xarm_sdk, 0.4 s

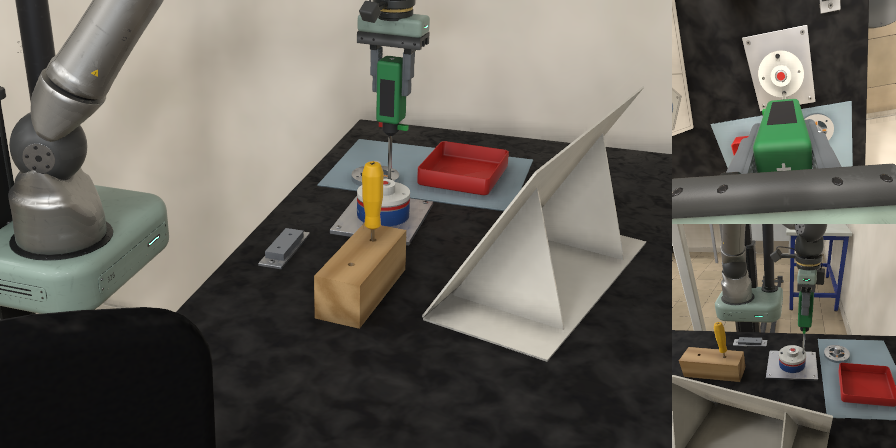R 507 318 958, 0 0 -100, -100 8 0, 42. Camera 929 -1154 1441, -30 85 -44, 94 33 0
arm.set_servo_cartesian([506.7, 318.4, 958.2, 179.9, 0.0, -94.6])
arm.set_gripper_position(323)

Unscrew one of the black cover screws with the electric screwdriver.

arm.set_servo_cartesian([507.8, 267.6, 981.0, 179.9, -0.1, -94.7])
arm.set_gripper_position(245)
